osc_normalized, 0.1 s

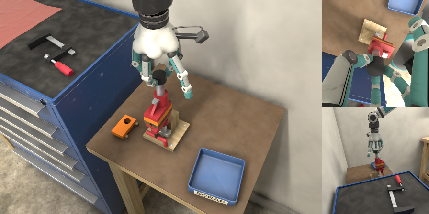R 645 -11 1046, 0 0 -100, -97 25 -1, 26, tips 0 -21 147, 90 -29 144, 12 18 146, -11 16 145, -94 -30 144. Base. Camera 338 -395 1504, 40 51 -76, 74 -67 -5

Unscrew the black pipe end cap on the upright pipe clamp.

[0.000, 0.000, 0.000, 0.000, 0.000, -0.008, 0.86, 0.000, -0.024, 0.020, 0.000, 0.000, 0.000, 0.004, 0.022, 0.019, -0.018, 0.015, 0.016, 0.000, 0.000, 0.000, 0.000, 0.000, 0.000]
